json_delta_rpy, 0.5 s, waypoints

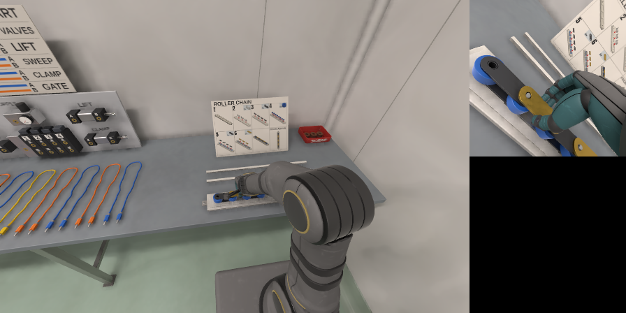R 451 68 53, 0 0 -100, 100 2 0, 24, tips 13 20 104, 17 57 105, 4 57 105. Base. Head -8 43. Camera 21 147 669, 72 -10 -68, -14 -99 0

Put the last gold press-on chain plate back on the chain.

{"arm": {"position": {"x": -0.4, "y": -0.4, "z": -1.3}, "rotation": {"roll": 0.0, "pitch": 0.0, "yaw": 0.1}, "grip": 0.37, "thumb": {"thumb_x": 0.0, "thumb_y": -3.1, "thumb_z": 0.2}, "index": {"index_x": 0.1, "index_y": 3.3, "index_z": 0.3}, "middle": {"middle_x": -0.1, "middle_y": 3.7, "middle_z": 0.1}}, "base": {"forward": 0.1, "left": 0.0, "turn_left": 0.0}}
